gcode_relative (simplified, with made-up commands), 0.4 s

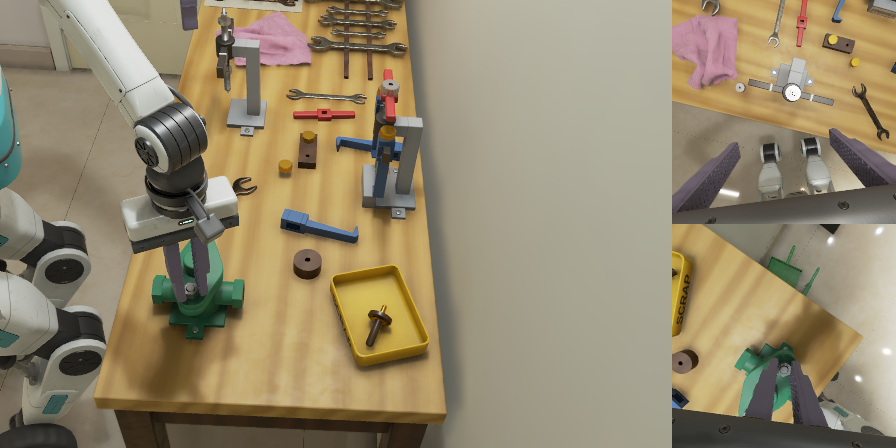R 331 -491 103, 0 0 -100, -100 -5 0, 18. L 441 -4 237, 0 0 -100, 0 -100 0, 128. Base. Camera 249 -1085 863, 30 62 -73, 93 -36 7

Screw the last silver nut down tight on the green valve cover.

T1 G91 G1 X0.3 Y-0.2 Z0.1 A0.1 B-0.1 C-41.0 S0.1
